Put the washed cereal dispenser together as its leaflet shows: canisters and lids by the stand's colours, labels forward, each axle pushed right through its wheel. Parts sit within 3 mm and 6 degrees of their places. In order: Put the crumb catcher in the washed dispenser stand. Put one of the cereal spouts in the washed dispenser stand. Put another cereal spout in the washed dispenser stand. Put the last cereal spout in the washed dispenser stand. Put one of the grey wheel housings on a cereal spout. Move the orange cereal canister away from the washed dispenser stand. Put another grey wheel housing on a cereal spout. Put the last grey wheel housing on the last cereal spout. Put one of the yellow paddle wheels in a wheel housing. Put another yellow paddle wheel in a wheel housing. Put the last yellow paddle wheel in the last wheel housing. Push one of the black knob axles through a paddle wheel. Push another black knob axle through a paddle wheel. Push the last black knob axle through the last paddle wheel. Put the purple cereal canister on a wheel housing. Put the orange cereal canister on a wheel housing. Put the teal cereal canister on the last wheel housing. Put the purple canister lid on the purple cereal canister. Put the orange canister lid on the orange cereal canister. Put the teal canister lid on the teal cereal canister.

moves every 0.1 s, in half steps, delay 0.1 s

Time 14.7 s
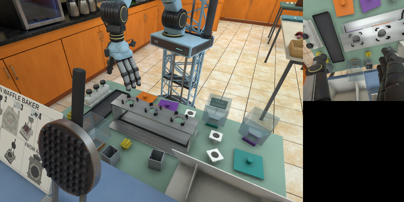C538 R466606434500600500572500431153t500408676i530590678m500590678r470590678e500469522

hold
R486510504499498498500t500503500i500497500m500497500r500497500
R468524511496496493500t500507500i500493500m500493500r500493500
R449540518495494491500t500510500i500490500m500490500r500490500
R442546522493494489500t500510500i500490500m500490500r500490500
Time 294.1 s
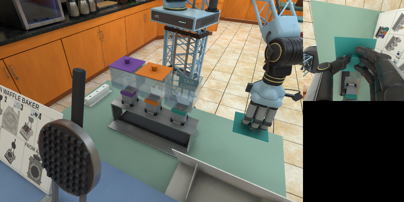C538 R599612377501600499460500408021t500481674i530513676m500525679r470513676e583479473

R435388534502504501500
R429392536
R420400540502504501500t500508498
R413406544t500507498i500501500m500487496
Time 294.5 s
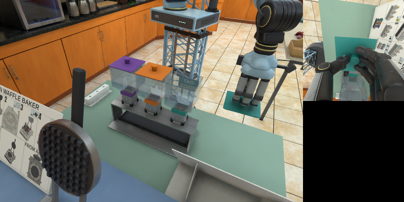C538 R587593383500600499458500409021t500480675i530513676m500525679r470513676e577464480

R403420549502504499500m500488496r500501500
R398432552502506499500t500506498m500489497
R388450555i500501501r500502501
R384464554502504501500t500505499
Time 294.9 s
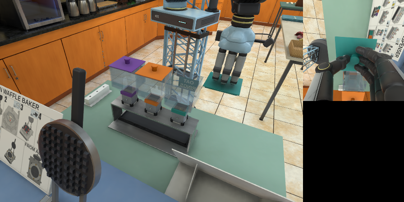C538 R565576395501600499454500411022t500480675i530514676m500524679r470514676e564444492

R381482551502504501500i500501500m500488496e454462529
R382494546i500501500m500489497e456472520
R402508537t500505498m500490497e463484510
R430514523m500491497r500501500
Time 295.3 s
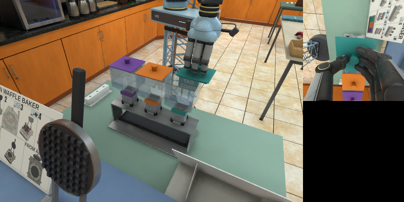C538 R542575404500600500453500412022t500478676i530515677m500524679r470515677e555437497

R464518512t500505498i500501500
R486516504
R501512502m500490497
R501508502t500507498
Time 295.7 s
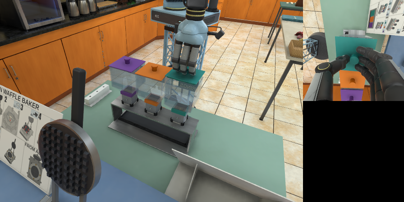C538 R537578406500600500453500412022t500478676i530516677m500523678r470516677e553438496

R500506500i500499500r500499500
R500504500m500489497
R500502500
hold
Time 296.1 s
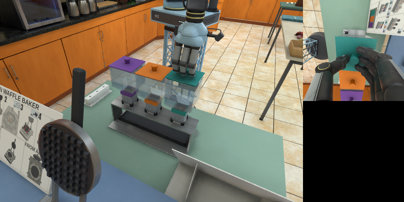C538 R537579406500600500453500412022t500478676i530516677m500523679r470515677e553439495

R500500500m500490497
hold
Rt500506498i500501500m500491497r500501500
Rt500505498
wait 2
R501500502t500507498m500490497
R501504502503498497500i500499500r500499500
R500508500t500508498m500489497
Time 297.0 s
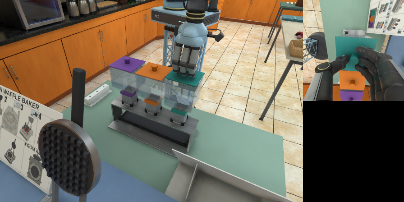C538 R537579406500600500453500412022t500478676i530516677m500523678r470516677e552439495

R499510498503498497500
R500510500t500507498m500490497
R498510501500500500500
R498510501t500505498i500501500m500491497r500501500
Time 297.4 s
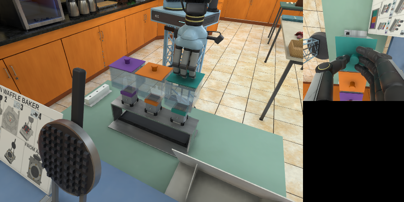C538 R537581405502600503454503411022t500479676i530515677m500524679r470515677e551440493

R498510501t500504498
R501510502m500492498
R499510502
R500508500t500507498m500490497
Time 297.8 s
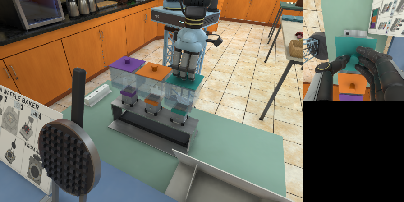C538 R537584405502600502454503411022t500478676i530516677m500523678r470516677e552441492

Rt500508498i500499500r500499500
Rt500509497i500498500r500498500
R500500500m500490497
hold
Rm500489497
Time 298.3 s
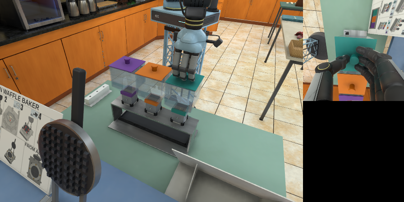C538 R537584405501600502454502411022t500479676i530515677m500523678r470514677e552441492

R499500502
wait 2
R501502502t500505499m500493499
Rt500501500m500499500
Rt500499500i500501500m500501500r500501500
hold
R498494501t500499500i500502500m500501500r500502500
R498482501t500499500i500502500m500501500r500502500
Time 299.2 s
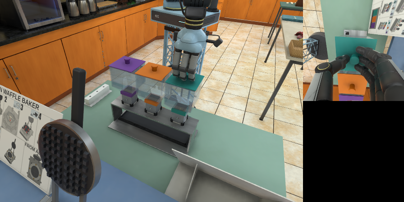C538 R537584405502600502454503411024t500477676i530515677m500525678r470515677e551441492

R500470500t500495500i500505500m500504500r500505500
R501466502t500491500i500511501m500508500r500511501
R500478500i500512501m500508499r500512501
Rm500504500
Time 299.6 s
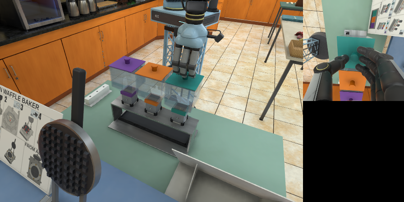C538 R537578406502600502454503411036t500472676i530522677m500530679r470522677e551439495

Rm500499500r500505501
Rm500497500
R501496502t500498500i500502500m500498500r500503500
R502484506500496500500t500495500i500506501m500503500r500506500
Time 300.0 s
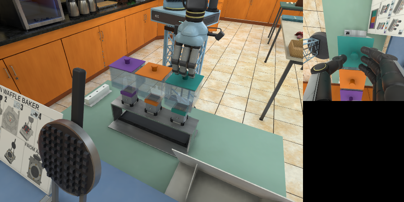C538 R537578405502600502454503411040t500468676i530529678m500532678r470529678e551439495

R505472517500490500500t500492500i500509501m500507500r500509500
R514464550500476500500t500490500i500511500m500510500r500511500
R523464587500460500500t500488500i500511500m500511500r500511500
R533464615498446499500t500488500i500511500m500511500r500511500
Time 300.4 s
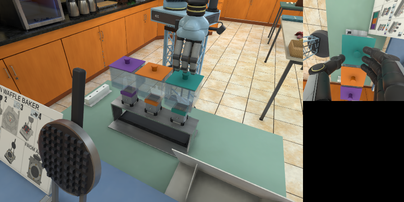C538 R539573412501600502465502406055t500460676i530538678m500539678r470539678e550431504

R537466631498440501500t500487500i500512500m500512500r500512500
R537468637498436501500t500487500i500512500m500512500r500512500
R536472633500438500500t500487500i500512500m500512500r500512500
R527476609502448499500t500489500i500510500m500510500r500510500
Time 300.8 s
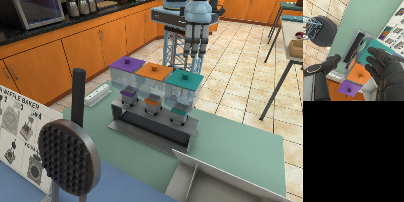C538 R545567435500600500502500400080t500448676i530551679m500551679r470551678e548420521

R517482578502462501500
R509490541502480501500
hold
hold
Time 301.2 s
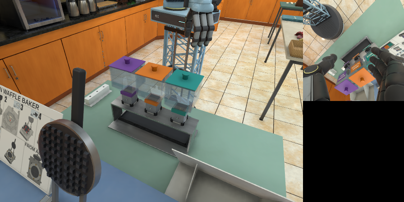C538 R549563452500600499530499405099t500438676i530560679m500560679r470560679e546414536

hold
hold
hold
hold
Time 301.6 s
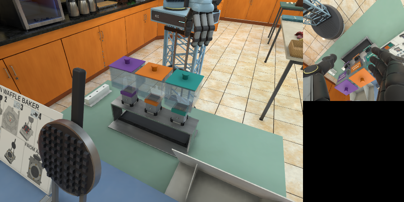C538 R550563452500600500530500405100t500437676i530560679m500560679r470560679e546414536

hold
hold
hold
R500500500
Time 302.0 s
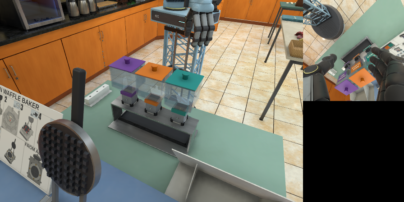C538 R550563452500600500530500405100t500437676i530560679m500560679r470560679e546414536

hold
hold
hold
hold
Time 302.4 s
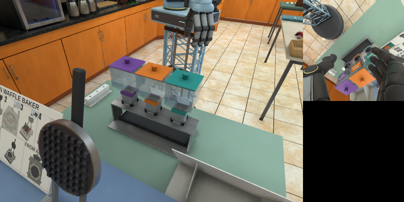C538 R550563452500600500530500405100t500437676i530560679m500560679r470560679e546414536

done
